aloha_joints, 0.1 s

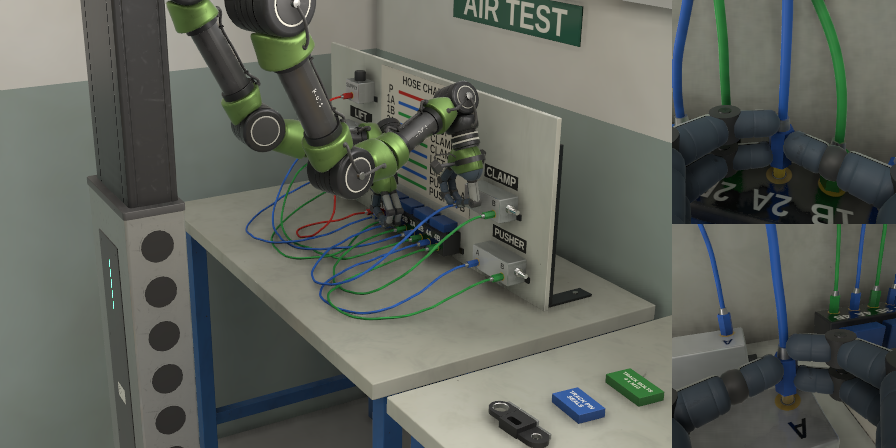R joints -15 20 89 -26 -111 -86, 571 -96 1036, 2 27 -96, -4 96 27, 3, tips 0 -9 127, 12 10 131, -12 12 132. L joints -4 19 66 -27 -86 -87, 574 206 887, -2 -23 -97, 4 97 -23, 4, tips 0 9 126, 12 -11 131, -12 -13 131. Torso joints 791. Base. Camera -635 -1806 1776, 44 83 -35, 88 -47 -1
[-0.068, 0.327, 1.153, -0.471, -1.506, -1.510, 0.03, 0.000, 0.009, 0.126, 0.012, -0.011, 0.131, -0.012, -0.013, 0.131, -0.266, 0.348, 1.560, -0.448, -1.941, -1.493, 0.02, 0.000, -0.009, 0.127, 0.012, 0.010, 0.131, -0.012, 0.012, 0.132, 0.791, 0.000, 0.000, 0.000]

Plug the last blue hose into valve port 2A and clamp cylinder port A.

[-0.066, 0.366, 1.096, -0.471, -1.488, -1.504, 0.00, 0.000, -0.006, 0.116, 0.012, 0.003, 0.122, -0.012, 0.002, 0.121, -0.260, 0.377, 1.517, -0.446, -1.927, -1.492, 0.00, 0.000, 0.005, 0.117, 0.012, -0.004, 0.122, -0.012, -0.004, 0.122, 0.791, 0.000, 0.000, 0.000]
